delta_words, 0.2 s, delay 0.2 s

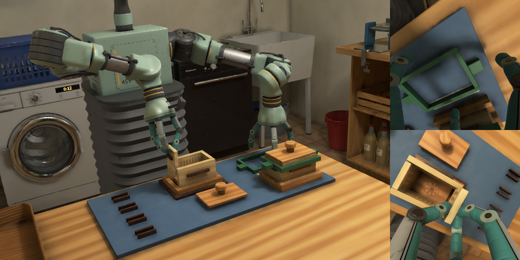R -114 480 1152, 20 93 -31, -89 3 -46, 6, tips 0 -15 147, 5 7 144, -6 7 144. L 214 569 1307, 0 100 0, 89 0 45, 140, tips 0 78 147, 67 -39 147, -68 -39 147. Base. Camera 622, -3 35 94, 100 8 0

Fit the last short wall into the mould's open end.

R down 39 tipaway 0 close 6t500520489i485486487m514488489 L right 0 close 1t500500500i500500500m501500499 B500500500
